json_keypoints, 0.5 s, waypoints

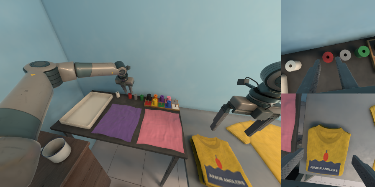R 457 -324 1009, 0 0 -100, 1 -100 0, 128. L 760 245 929, 37 -2 -93, -6 -100 0, 40. Base. Head 11 36. Camera 141 17 1381, 80 16 -58, 20 -98 0
{"right": {"points": [456.6, -324.3, 1128.6, 456.0, -250.0, 1008.8, 457.3, -398.0, 1008.4]}, "left": {"points": [714.8, 247.9, 1040.4, 757.9, 215.0, 929.2, 761.5, 275.1, 929.1]}, "base": [0.0, 0.0, 0.000], "head": [0.200, 0.621]}

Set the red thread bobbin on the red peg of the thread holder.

{"right": {"points": [456.7, -324.1, 1128.6, 456.0, -249.8, 1008.8, 457.3, -397.8, 1008.5]}, "left": {"points": [736.9, 245.7, 987.4, 780.0, 212.8, 876.2, 783.6, 272.9, 876.1]}, "base": [0.1, 0.1, 0.000]}
